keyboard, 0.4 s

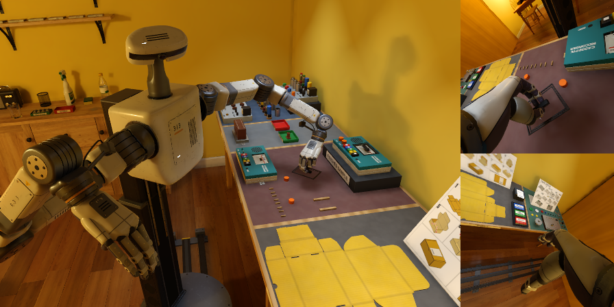R -218 469 474, 0 100 0, 90 0 -44, 96, tips 15 -12 123, 21 106 124, 4 106 125, -13 107 122, -28 104 102. L 307 821 1319, 1 100 0, 68 -1 73, 7, tips 16 -35 124, 24 -58 125, 6 -57 125, -10 -43 56, -22 -41 51. Base. Camera 891, -2 48 88, 100 5 0

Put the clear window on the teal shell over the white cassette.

L> a79 r7 w62 e16 x7
